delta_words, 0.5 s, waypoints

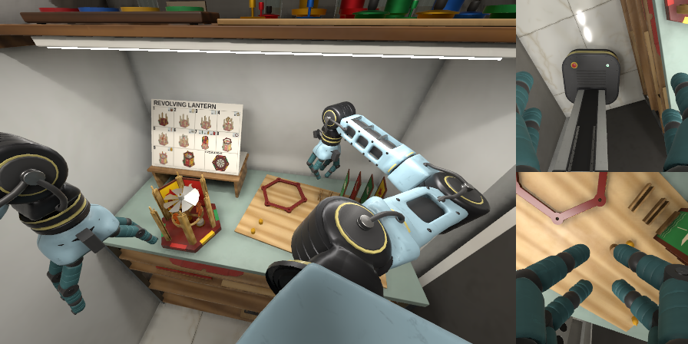R 229 430 527, 0 100 8, 96 -2 28, 19, tips 19 -18 131, 19 17 131, -19 17 131, -19 -17 131. L -264 344 158, 0 100 0, 50 0 86, 112, tips 19 66 131, 19 -66 131, -19 -66 131, -19 66 131. Base. Head -60 39. Camera 1458, 0 63 77, 100 0 0

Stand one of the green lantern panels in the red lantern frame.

R right 128 down 28 away 40 cw 33 close 1i500501500m500500500r500500500 L right 0 tipaway 0 B500500500 E501500
